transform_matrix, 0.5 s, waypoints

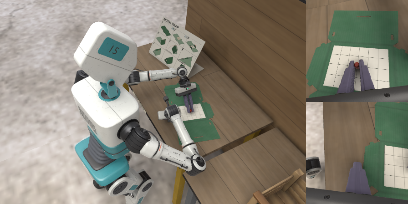R 393 -42 16, 25 44 -86, 88 -48 1, 0. L 548 -100 20, -14 -55 -82, -97 25 -1, 13. Base. Camera -267 -747 1284, 40 51 -76, 78 -63 -1
right matrix: 0.413 0.877 0.245 0.393 0.760 -0.480 0.438 -0.042 0.502 0.005 -0.865 0.016; gripper: 0.000
left matrix: -0.213 -0.967 -0.138 0.548 -0.794 0.254 -0.552 -0.100 0.569 -0.009 -0.822 0.020; gripper: 0.013
base: 0.000 0.000 0.000

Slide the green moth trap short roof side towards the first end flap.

right matrix: 0.414 0.878 0.240 0.404 0.760 -0.479 0.439 -0.048 0.500 0.000 -0.866 0.016
left matrix: -0.209 -0.968 -0.138 0.548 -0.804 0.251 -0.539 -0.098 0.557 -0.002 -0.831 0.006; gripper: 0.008
